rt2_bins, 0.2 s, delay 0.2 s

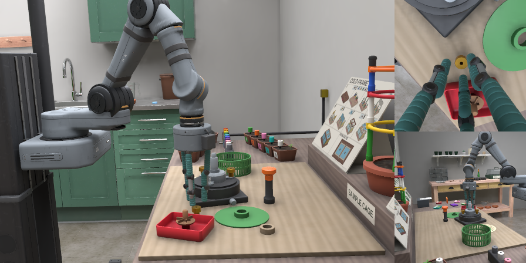R 455 -159 65, 0 1 -100, 97 25 0, 34. Base. Camera 514 -1223 439, -4 98 -18, 100 4 -4

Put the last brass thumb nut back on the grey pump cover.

0 128 128 125 128 128 128 188 128 128 128
